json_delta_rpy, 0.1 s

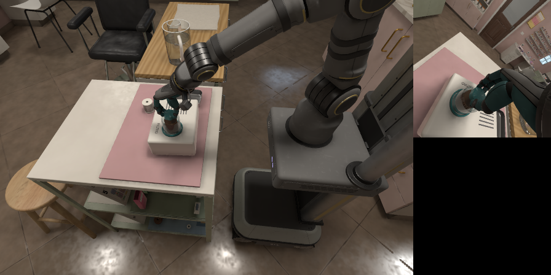R 506 53 167, -1 0 -100, 97 -26 -1, 25, tips 15 21 104, 20 58 105, 5 59 105. Base. Camera 346 464 619, 7 -59 -80, -99 -10 -1

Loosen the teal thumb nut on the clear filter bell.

{"arm": {"rotation": {"roll": -0.1, "pitch": 0.2, "yaw": 6.6}, "grip": 0.13, "thumb": {"thumb_x": -1.0, "thumb_y": -1.5, "thumb_z": 1.3}, "index": {"index_x": 0.4, "index_y": 1.1, "index_z": 0.9}}}
